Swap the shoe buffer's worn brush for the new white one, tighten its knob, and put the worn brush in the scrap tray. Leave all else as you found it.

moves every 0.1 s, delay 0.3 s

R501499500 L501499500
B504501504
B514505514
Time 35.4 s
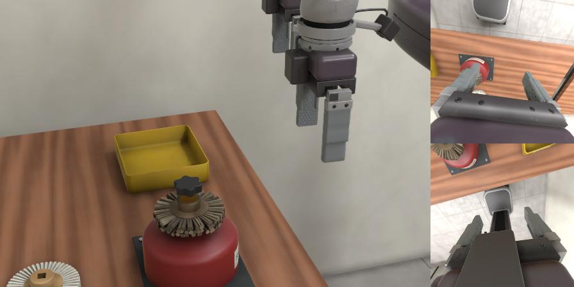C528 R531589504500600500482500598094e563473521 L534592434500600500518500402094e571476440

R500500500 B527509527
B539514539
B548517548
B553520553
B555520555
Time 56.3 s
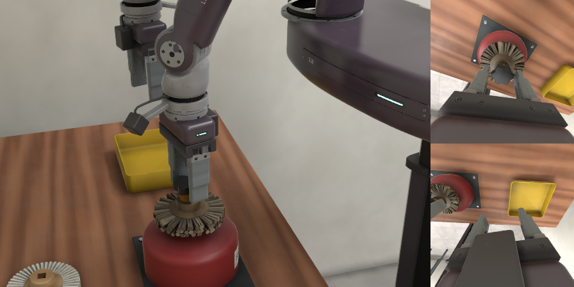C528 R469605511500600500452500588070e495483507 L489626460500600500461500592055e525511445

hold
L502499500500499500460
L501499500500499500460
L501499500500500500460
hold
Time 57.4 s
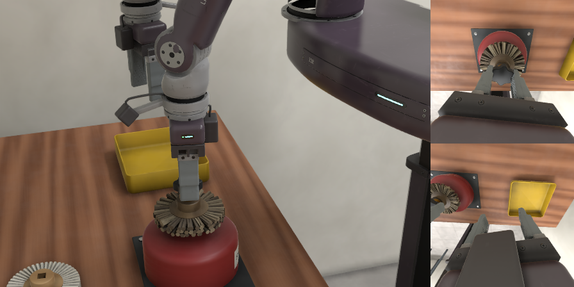C528 R469605511500600500452500588070e495483507 L489626460500600500487500599040e525511445

L502499499501447500500
L502499499501447500500
L502499499501447500500
L502499499501448500500
L503499499501447500500
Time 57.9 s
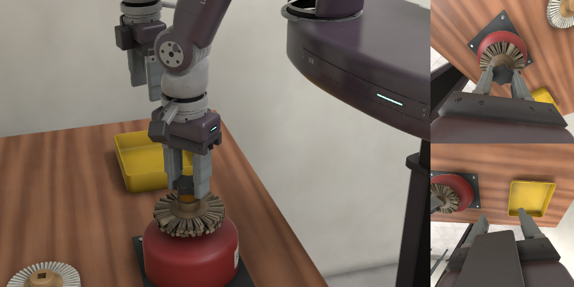C528 R469605512500600500452500588070e495483507 L489626460500600500416500554040e525511445

L503499499501447500500
L503499499501447500500
L503499499501447500500
L503499499501447500500
L504499499501447500500
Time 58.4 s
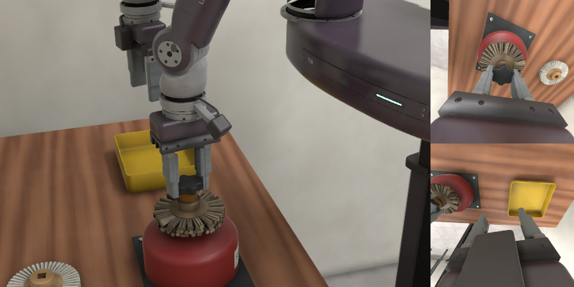C528 R469605511500600500452500588070e495483507 L488626460500600499414500450040e525511445

L504499499501446501500
L504499499501446500500
L504499500501447500500
L504498500500447500500
L504498500501447500500
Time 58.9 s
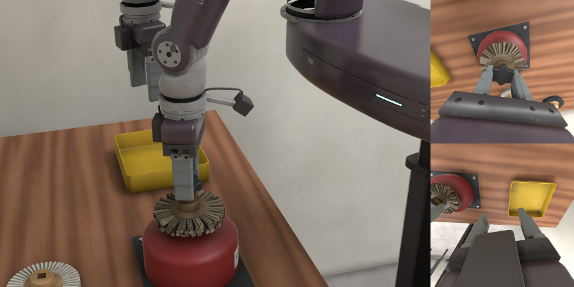C528 R469605511500600500452500588070e495483507 L488626460500600500497500400040e525511444

L504498500501447500500
L504498501500448500500
L503498501500447500500
L503498501501447500500
L503498501501447500500
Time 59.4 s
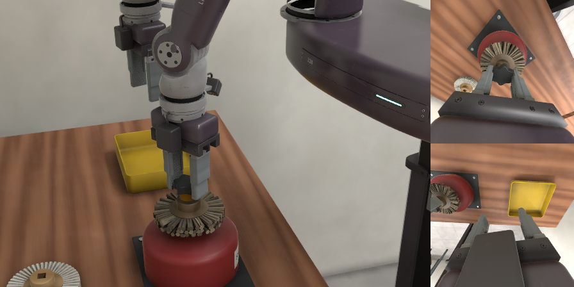C528 R469605511500600500452500588070e495483507 L488626460500600500583500444040e525511444

R502499500 L503498501500447500500
L502498501500461500500
L502498501500482500500
hold
hold
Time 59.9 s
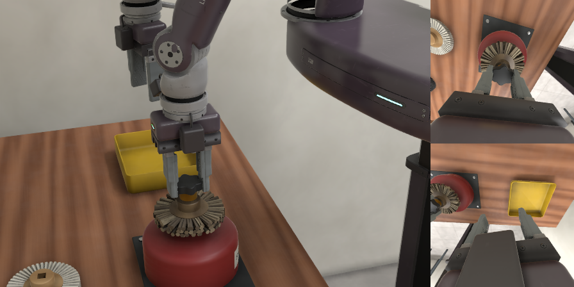C528 R469605511500600500452500588070e495483507 L489626460500600500595500530040e525511444

L502499501500500501515
hold
L502499500
hold
L501499499500506500500
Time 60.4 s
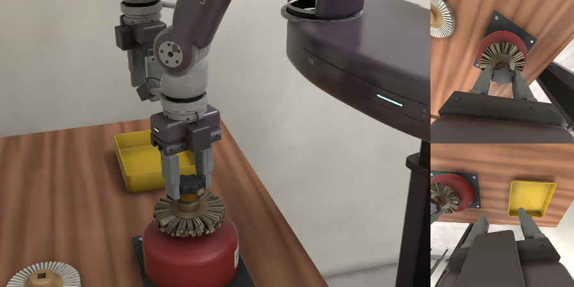C528 R469605511500600500452500588070e495483507 L489626460500600500584500554055e525511445

L501499499500525500500
L501499500500544500500
L502499500500552500500
L502499500500553500500
L501499499500553500500
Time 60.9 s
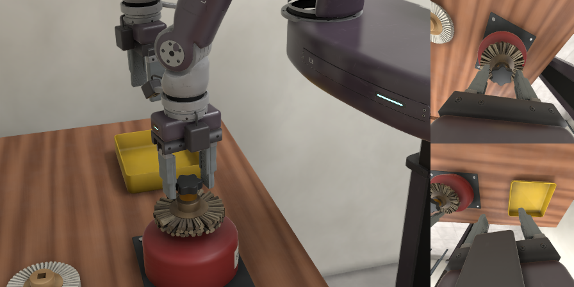C528 R469605511500600500452500588070e495483507 L489626460500600500588501547055e525511445

L501499499500553500500
L502499499500553500500
L501499500500552500500
L501499500500553500500
L501499500500553501500
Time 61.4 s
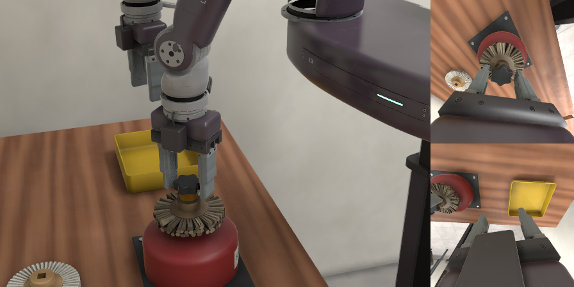C528 R469605511500600500452500588070e495483507 L489626460500600500588500453055e525511444

L502499500500553501500
L502499499499554500500
L501499499499553500500
L501499500500552500500
L501499500500553500500
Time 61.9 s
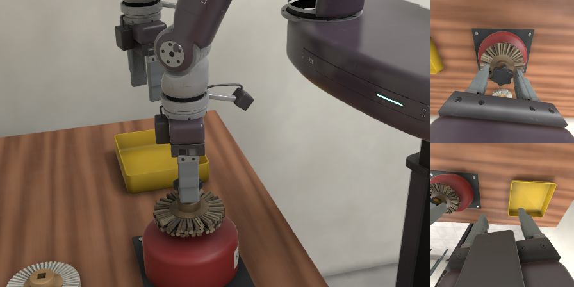C528 R469605511500600500452500588070e495483507 L489626460500600500498500400055e525511444

L501499500500553501500
L501499500500554501500
L502499499500553500500
L502499499500552500500
L501500500500553501500
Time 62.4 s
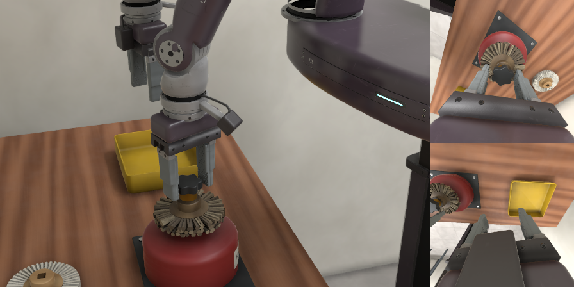C528 R469605511500600500452500588070e495483507 L489626460500600500414500449055e525511444

L501499500500553501500
L502499499499554500500
L501499499499553500500
L501499500500553501500
L501499500500553501500
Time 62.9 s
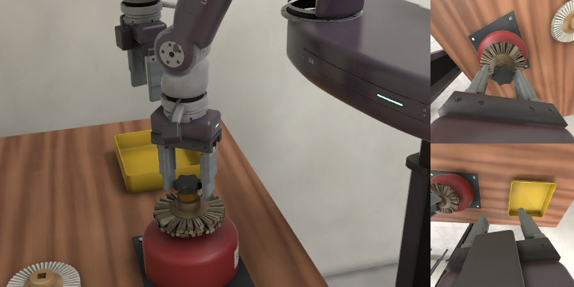C528 R469605511500600500452500588070e495483507 L489626460500600500411500545055e525511444

Re501500500 L501499500500548500500e497498501
L502499499500529500500
L502500499500509500500
hold
hold
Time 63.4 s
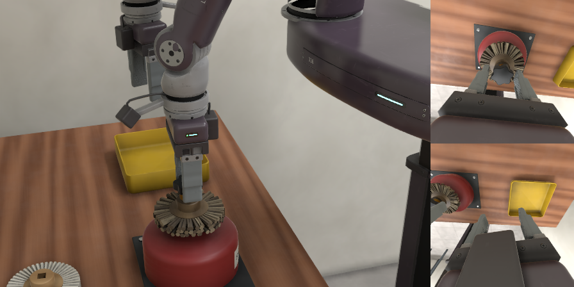C528 R469605511500600500452500588070e495483507 L489626460500600500488500599055e525511445

L501499500500500500460
L501499500500500500460
L502499499500499500460
L502499500500499500490
L502499500500495500490
